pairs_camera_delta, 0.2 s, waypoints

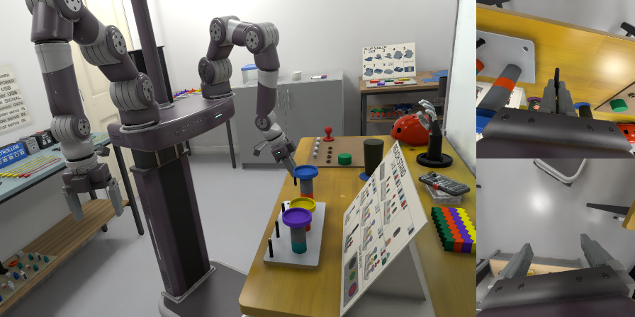R -351 136 822, 13 92 36, 99 -12 -4, 94. L 208 50 1201, 50 84 22, 30 -41 86, 9. Base. Camera 1364, -13 -92 -37

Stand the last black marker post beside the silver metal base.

R: position x=+0 y=+0 z=+0 rotation rx=+0.0 ry=+0.0 rz=-0.1 | L: position x=-36 y=+38 z=-56 rotation rx=-0.9 ry=+0.1 rz=+0.5 grip=-9 | base forward=+0 left=+0 turn_left=+0.0
